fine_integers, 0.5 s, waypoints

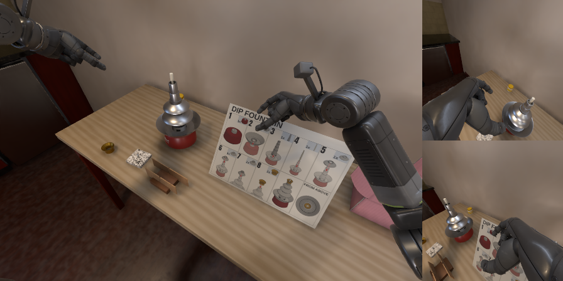R 519 -33 326, 1 66 -75, 100 -2 0, 40, tips 15 9 125, 15 85 125, 6 44 74, -10 41 65, -22 40 59. L 538 438 442, 44 -51 -74, -74 -68 4, 49, tips 15 -2 124, 15 -90 126, 6 -44 74, -10 -40 66, -21 -39 60. Base. Head 11 45. Camera 72 20 662, 70 14 -70, 20 -98 0
51913,-3254,32600,-18285,-17840,-6837,4037,1484,877,12451,1527,8455,12513,600,4374,7417,-974,4075,6539,-2177,3957,5917,53837,43812,44231,24484,-10541,9233,4944,1468,-249,12442,1544,-9021,12563,650,-4363,7424,-1003,-4037,6591,-2133,-3902,5964,0,0,0,2001,7796

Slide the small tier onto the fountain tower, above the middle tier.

51981,-3245,32565,-18279,-17839,-6835,4053,1490,874,12450,1533,8436,12514,602,4375,7428,-976,4075,6550,-2161,3958,5924,53920,43790,44170,24489,-10541,9230,4915,1475,-258,12445,1549,-8971,12564,651,-4365,7435,-1006,-4038,6590,-2109,-3903,5978,-8606,-13332,157,1999,7795
